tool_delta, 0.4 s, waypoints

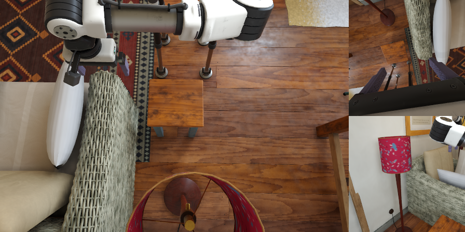R -198 580 280, 0 100 0, -100 0 2, 110. Camera 1656, -1 97 25, 100 1 0

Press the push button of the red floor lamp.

R513497515501508499460
